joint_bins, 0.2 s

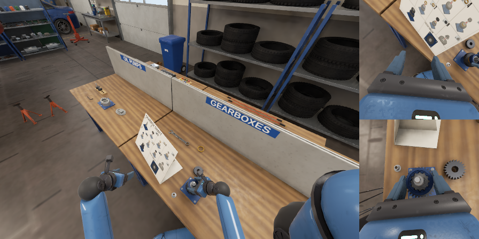R joints 7 -25 110 33 -63 119, 376 -140 103, 45 44 -78, 71 -71 1, 65. L joints 11 -15 137 17 -91 154, 429 219 276, 54 -19 -82, -33 -94 0, 68. Torso joints 839. Base. Camera 110 -13 947, 69 -11 -71, -16 -99 0

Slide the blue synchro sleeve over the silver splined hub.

128 128 127 128 129 127 151 128 128 128 128 128 128 183 128 128 128 128
